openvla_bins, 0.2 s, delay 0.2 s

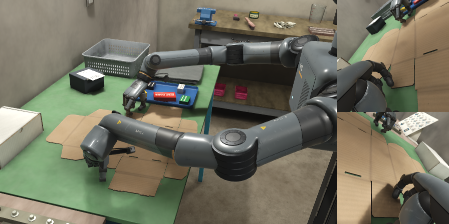R -142 2 1382, -10 90 43, -65 27 -71, 29, tips 17 15 108, 27 78 109, 6 44 75, -13 40 67. L -214 185 1038, -7 83 55, 33 54 -77, 29, tips 17 -15 108, 27 -77 109, 6 -44 75, -13 -40 67. Base. Camera 1548, 5 -87 -49

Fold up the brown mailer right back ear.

128 130 130 128 128 128 77 128 128 128 128 128 128 128 128 128 128 128 128 127 131 130 128 128 128 77 128 128 128 128 128 128 128 128 128 128 128 128 128 128 128
